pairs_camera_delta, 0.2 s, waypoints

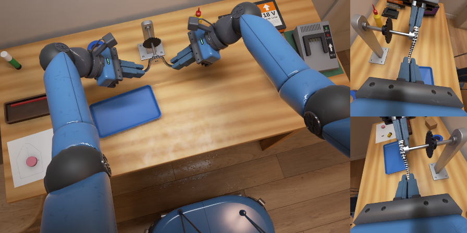R 6 -151 821, -73 37 58, -25 -93 28, 6. L -103 -127 810, 74 1 68, 25 92 -29, 6. Camera 851, -1 -29 -96

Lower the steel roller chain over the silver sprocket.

R: position x=-10 y=+3 z=+5 rotation rx=-0.5 ry=-2.2 rz=+0.6 grip=-6 | L: position x=+9 y=-1 z=+7 rotation rx=+0.8 ry=+2.1 rz=-0.6 grip=-6
